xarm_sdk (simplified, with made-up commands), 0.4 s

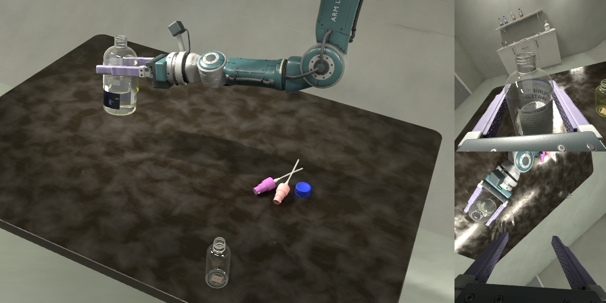R 383 106 388, 15 42 -90, -3 91 42, 80. L 423 13 159, 81 -56 -16, -58 -77 -25, 67. Camera 570 1047 749, -30 -73 -62, -94 34 6
right.set_servo_cartesian([382.6, 105.9, 388.3, 155.0, 8.7, 178.0])
right.set_gripper_position(850)
left.set_servo_cartesian([422.8, 13.2, 158.7, -122.6, -72.9, -93.3])
left.set_gripper_position(712)

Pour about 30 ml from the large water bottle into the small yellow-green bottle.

right.set_servo_cartesian([382.7, 105.8, 388.0, 155.0, 8.7, 178.0])
left.set_servo_cartesian([419.1, -31.0, 159.8, -108.3, -56.5, -102.7])
left.set_gripper_position(685)
